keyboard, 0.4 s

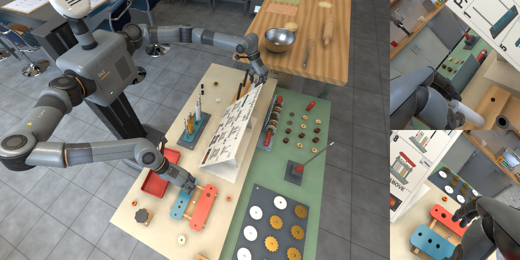R -91 725 212, -1 100 0, 89 0 -45, 70, tips 17 3 124, 28 90 125, 6 90 124, -16 90 121. L 305 714 755, 0 100 0, -67 0 75, 17, tips 16 -30 124, 25 -64 125, 6 -63 125, -14 -58 121. Base. Camera 857, -4 85 53, 100 5 0

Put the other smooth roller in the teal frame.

R> x1 L> r20 x15 thumb 2 -4 -2 index 0 3 -1 middle 0 1 0
